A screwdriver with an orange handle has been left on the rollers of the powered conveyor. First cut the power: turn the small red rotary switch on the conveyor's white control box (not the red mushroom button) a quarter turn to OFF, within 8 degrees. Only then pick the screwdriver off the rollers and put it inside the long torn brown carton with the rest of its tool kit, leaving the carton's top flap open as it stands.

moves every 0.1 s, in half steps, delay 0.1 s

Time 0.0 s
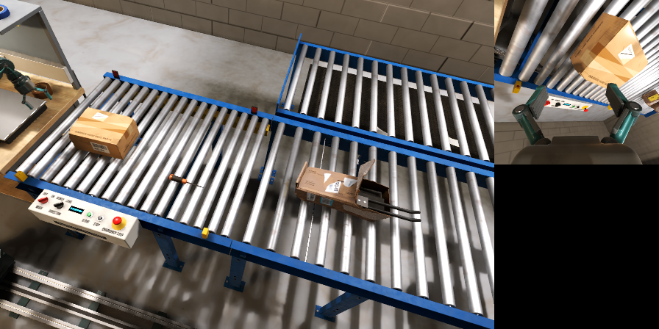C554 R249781540538592487584472547096e213735528

hold
R502502493502502499500
R502504484503506501460
R505510464507514502460
R509514441512522502460
R515520412518532502460
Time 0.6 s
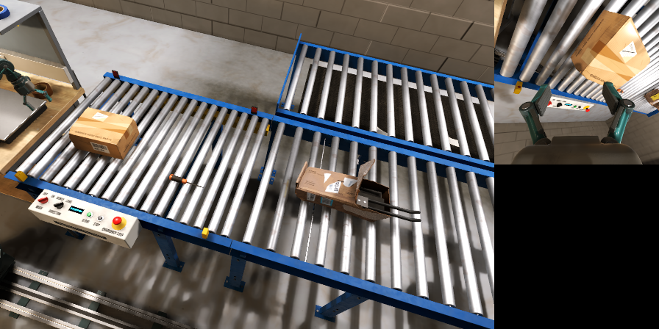C554 R249782536537592488586471542074e214736522

R518526388524542501469
R522530371529548502500
R523534362529552503500
R523534357529554503500
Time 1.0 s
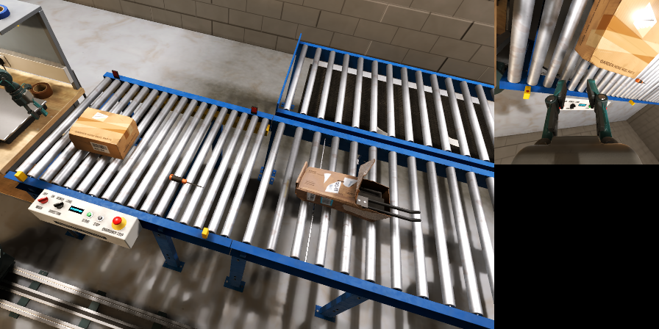C554 R252786518534594492593468516036e217740501

R523534357529554503500
R522534356529554503500
R522536356531554503500
R523542357529552503500
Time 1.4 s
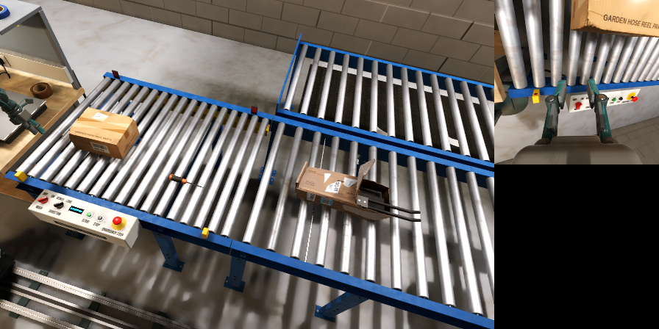C554 R256792494530595499594470481036e221745475

R523548362529552502500
R522556366527550502500
R521564369527550502500
R522572371527548502500
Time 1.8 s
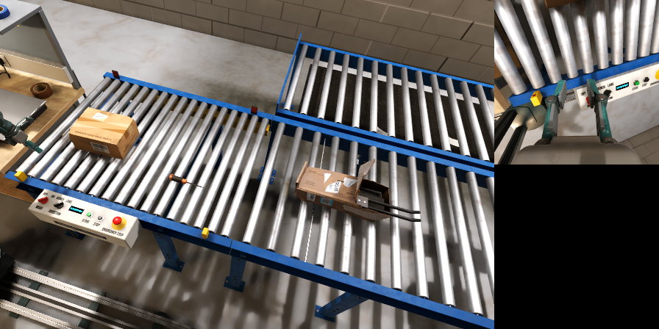C554 R260801470529595506583478449036e222753451

R521576373527548502500
R520578376525546503500
R519578380525546503500
R519572389522542502500
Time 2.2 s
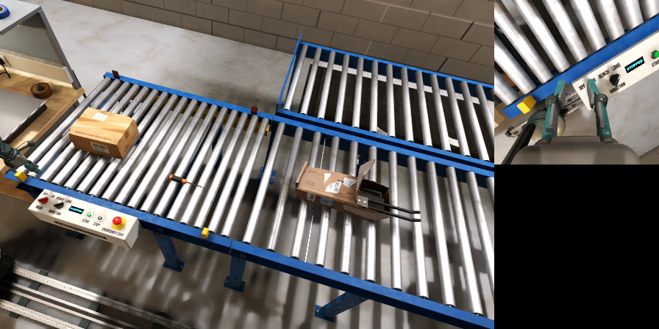C554 R263812452530595512568487428036e223762434

R516562403520536501500
R512548427515528500500
R507534448511520500500
R505520468
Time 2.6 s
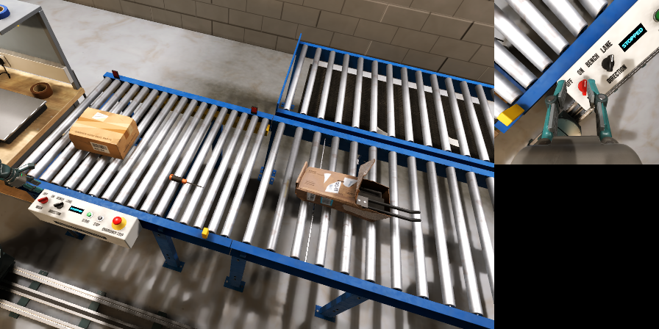C554 R265823435533593517551498414036e223772418

R502510484
R502504493500502500500
hold
hold
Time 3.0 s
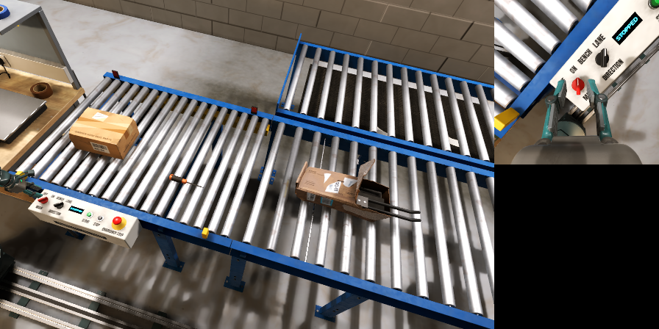C554 R266826431533593518547500412036e223774414

R500502500500500500492
R497510499
R492522497
R487540490498498501500
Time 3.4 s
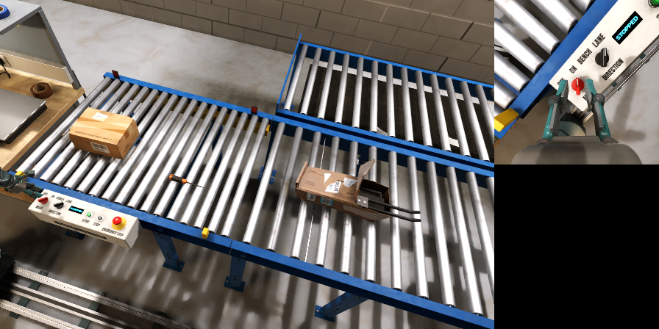C554 R266826431533593518547500411028e223775414

R485554489
R487560490498496501500
R493556494
R499542498
